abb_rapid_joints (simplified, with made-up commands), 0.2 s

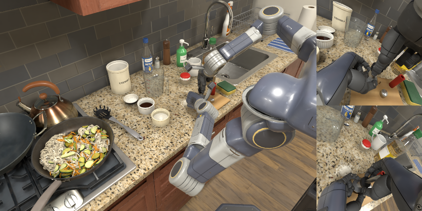R joints 18 95 -109 95 61 -89 122, 505 -101 125, 0 0 -100, 77 -64 0, 23, tips 15 23 125, 24 63 125, 6 60 125, -10 43 56, -22 41 51. L joints 36 34 -95 94 -13 -34 122, 504 -93 79, 23 -84 -49, -97 -26 -1, 16, tips 18 -25 125, 16 -69 125, 6 -43 72, -10 -40 65, -22 -39 58. Torso joints 695. Base. Camera -38 622 759, 60 -48 -64, -66 -75 -4
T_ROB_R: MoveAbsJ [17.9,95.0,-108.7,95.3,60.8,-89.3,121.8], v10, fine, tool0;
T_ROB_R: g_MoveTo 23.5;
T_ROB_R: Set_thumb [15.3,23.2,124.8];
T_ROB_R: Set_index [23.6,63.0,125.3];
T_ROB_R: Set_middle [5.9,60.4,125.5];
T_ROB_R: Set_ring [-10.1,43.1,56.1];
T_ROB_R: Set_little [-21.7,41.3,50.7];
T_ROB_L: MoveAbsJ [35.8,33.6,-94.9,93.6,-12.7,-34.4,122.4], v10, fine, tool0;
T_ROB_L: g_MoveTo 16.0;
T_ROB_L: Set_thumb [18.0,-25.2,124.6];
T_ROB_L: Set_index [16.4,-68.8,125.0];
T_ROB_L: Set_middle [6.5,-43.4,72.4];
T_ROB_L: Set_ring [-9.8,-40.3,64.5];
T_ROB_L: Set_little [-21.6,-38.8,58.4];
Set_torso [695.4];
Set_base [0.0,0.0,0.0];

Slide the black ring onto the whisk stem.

T_ROB_R: MoveAbsJ [17.8,94.1,-109.4,95.1,59.8,-88.9,122.2], v40, fine, tool0;
T_ROB_R: g_MoveTo 8.3;
T_ROB_R: Set_thumb [17.2,42.3,119.8];
T_ROB_R: Set_index [22.0,52.5,122.0];
T_ROB_R: Set_middle [5.9,52.8,122.1];
T_ROB_R: Set_ring [-10.2,43.3,56.0];
T_ROB_R: Set_little [-21.0,40.5,51.1];
T_ROB_L: MoveAbsJ [35.6,33.5,-94.8,93.0,-12.7,-34.5,122.5], v20, fine, tool0;
T_ROB_L: g_MoveTo 16.4;
T_ROB_L: Set_thumb [14.9,-25.4,124.5];
T_ROB_L: Set_index [15.4,-70.4,125.2];
T_ROB_L: Set_middle [6.5,-43.4,72.5];
T_ROB_L: Set_ring [-9.9,-40.3,64.1];
T_ROB_L: Set_little [-21.4,-38.8,58.9];
Set_base [-0.1,-0.1,0.0];
